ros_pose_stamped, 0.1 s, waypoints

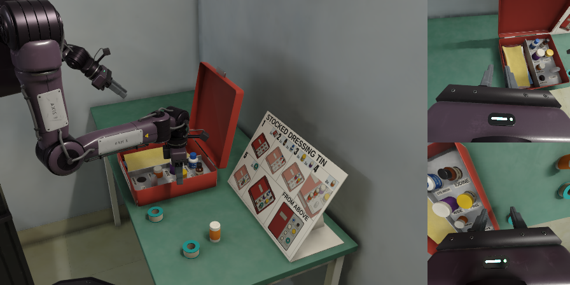R 427 -195 119, 0 0 -100, -48 -88 0, 50. L 464 220 263, 62 -34 -71, -48 -87 0, 24. Base. Camera -151 -1089 868, 54 67 -51, 78 -63 0
right_pose: {position: {x: 0.4268, y: -0.1952, z: 0.1188}, orientation: {x: 0.969, y: -0.246, z: -0.002, w: 0.001}}
right_gripper: {position: 0.0502}
left_pose: {position: {x: 0.4638, y: 0.2201, z: 0.2628}, orientation: {x: 0.895, y: -0.231, z: 0.369, w: 0.096}}
left_gripper: {position: 0.0239}
base: {forward: 0.0000, left: 0.0000, turn_left: 0.000}

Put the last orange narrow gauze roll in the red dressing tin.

right_pose: {position: {x: 0.4254, y: -0.2130, z: 0.1192}, orientation: {x: 0.972, y: -0.237, z: -0.001, w: 0.002}}
left_pose: {position: {x: 0.4634, y: 0.2200, z: 0.2635}, orientation: {x: 0.895, y: -0.231, z: 0.369, w: 0.096}}
base: {forward: 0.0001, left: -0.0001, turn_left: 0.001}
